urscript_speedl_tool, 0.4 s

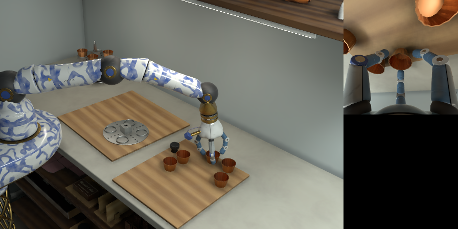R 182 878 1228, 16 99 -1, 6 0 100, 60, tips 0 -38 146, 33 19 146, -33 19 146. Base. Camera 917, 2 50 86, 100 -4 0

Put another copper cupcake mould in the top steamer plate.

speedl(in_tool([0.000, 0.000, 0.000, 0.00, 0.00, 0.00]), a=5)
rq_move(202)
set_thumb([0.000, 0.016, 0.000])
set_index([-0.010, -0.005, 0.000])
set_middle([0.011, -0.008, 0.000])
set_base([0.000, 0.000, 0.000])
